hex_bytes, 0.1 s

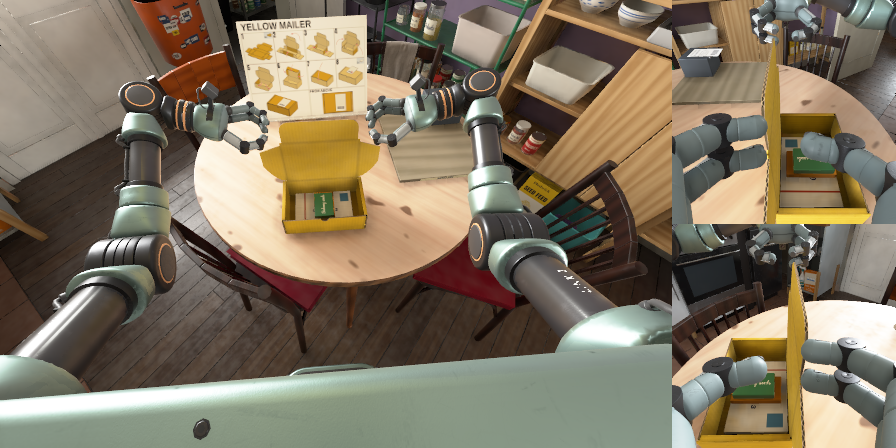R 72 396 514, -95 32 -6, -8 -6 100, 22, tips 0 -20 129, 12 19 131, -12 19 130. L -151 395 497, 94 32 8, 7 6 -100, 22, tips 0 20 129, 12 -19 131, -12 -19 130. Base. Camera 1395, 0 84 54, 100 0 0

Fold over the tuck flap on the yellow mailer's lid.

7FE821884800800800D308008008008008008008008008007FA7DD890800800800D46800800800800800800800800800800800800
